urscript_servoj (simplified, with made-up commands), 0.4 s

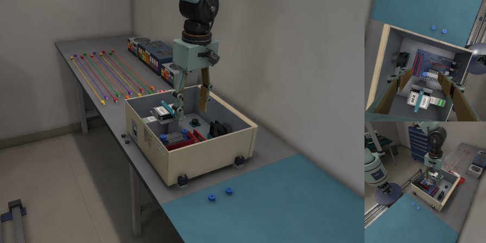R joints -16 38 100 1 41 -83, 785 224 1000, 1 1 -100, -99 -15 -1, 91. Torso joints 149. Base. Camera 282 -554 1512, 44 73 -52, 87 -49 5
servoj([-0.2836, 0.6660, 1.7490, 0.0178, 0.7145, -1.4548])
rq_move(123)
set_torso([0.149])
set_base([0.000, 0.000, 0.0000])

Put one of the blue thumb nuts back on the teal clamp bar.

servoj([-0.1602, 0.6543, 1.7763, -0.0077, 0.7087, -1.6837])
rq_move(142)
set_base([0.000, 0.000, 0.0002])
